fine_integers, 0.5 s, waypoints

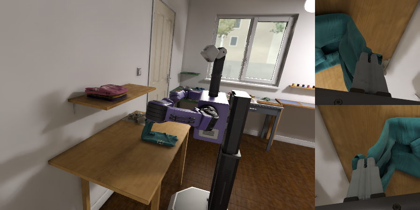R 455 -89 164, 63 20 -75, -77 1 -64, 3. L 459 42 163, 63 -22 -75, 77 -1 64, 2. Base. Camera 90 1126 638, 27 -92 -29, -95 -30 7
45460,-8925,16351,-18064,16891,-4594,260,45929,4225,16318,18186,16667,4458,232,0,0,0

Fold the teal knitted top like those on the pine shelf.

39844,-8988,15418,-19325,18593,-2340,86,40274,4154,15393,19470,18377,2216,133,11,-1,-3
